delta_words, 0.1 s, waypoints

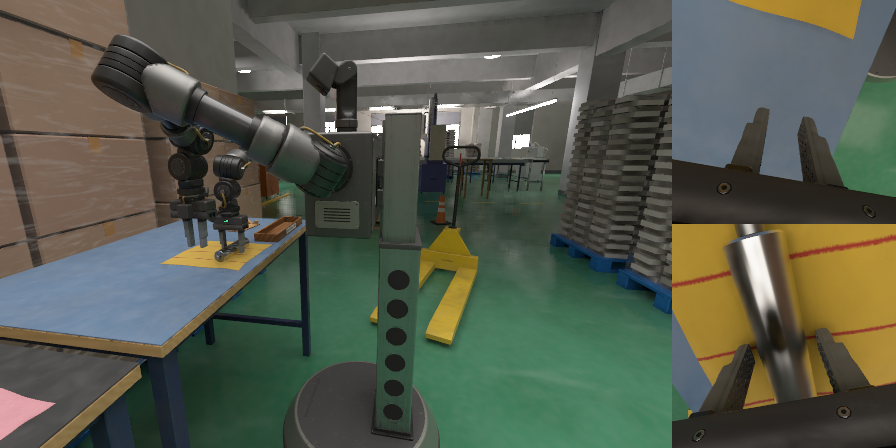R -369 334 1036, 0 100 0, -98 0 21, 58. L -388 244 814, 0 100 0, 98 0 -20, 28. Base. Camera 1156, 0 23 97, 100 1 0

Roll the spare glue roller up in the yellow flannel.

R right 7 up 38 away 4 ccw 1 L right 6 down 3 away 9 tipaway 0 B500500500
